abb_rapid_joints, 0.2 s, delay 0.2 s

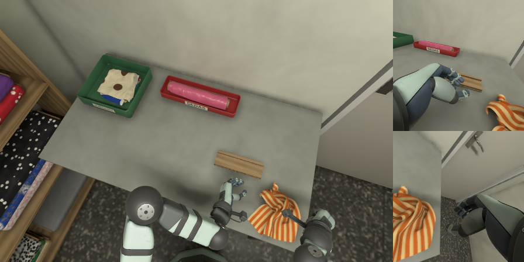R joints 160 11 31 118 54 -17 30, 478 -212 154, -1 0 -100, 78 -62 -1, 33, tips 12 17 104, 18 62 105, 3 62 105, -11 62 102. L joints 121 14 63 125 70 48 80, 518 14 94, 51 -65 -57, -78 -62 1, 20, tips 13 -24 104, 18 -56 105, 3 -57 105, -11 -57 102. Torso joints 592. Base. Camera 311 111 957, 38 15 -91, 34 -94 -1
T_ROB_R: MoveAbsJ [160.5,10.8,30.5,118.2,53.8,-16.5,30.1], vmax, fine, tool0;
T_ROB_R: g_MoveTo 33.2;
T_ROB_R: Set_thumb [12.1,16.5,104.4];
T_ROB_R: Set_index [17.8,62.3,105.1];
T_ROB_R: Set_middle [2.9,62.4,105.2];
T_ROB_R: Set_ring [-10.8,62.4,102.0];
T_ROB_L: MoveAbsJ [120.9,14.1,62.7,125.3,69.5,47.8,80.5], vmax, fine, tool0;
T_ROB_L: g_MoveTo 20.1;
T_ROB_L: Set_thumb [12.7,-23.8,104.1];
T_ROB_L: Set_index [17.8,-55.8,105.2];
T_ROB_L: Set_middle [3.4,-57.3,105.0];
T_ROB_L: Set_ring [-10.8,-56.5,102.4];
Set_torso [591.9];
Set_base [0.0,0.0,0.0];

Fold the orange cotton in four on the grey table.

T_ROB_R: MoveAbsJ [163.4,14.5,29.1,119.6,51.8,-15.3,22.7], vmax, fine, tool0;
T_ROB_R: Set_thumb [12.2,16.3,104.4];
T_ROB_R: Set_index [17.8,61.3,105.1];
T_ROB_R: Set_middle [2.9,61.4,105.2];
T_ROB_R: Set_ring [-10.8,62.0,102.0];
T_ROB_L: MoveAbsJ [126.6,-11.4,57.5,112.5,74.6,25.7,99.1], vmax, fine, tool0;
T_ROB_L: g_MoveTo 19.1;
T_ROB_L: Set_thumb [12.6,-24.1,104.5];
T_ROB_L: Set_index [16.8,-55.7,105.2];
T_ROB_L: Set_middle [3.4,-56.4,105.0];
T_ROB_L: Set_ring [-10.8,-54.5,102.4];
Set_torso [590.7];
Set_base [0.0,0.2,0.0];
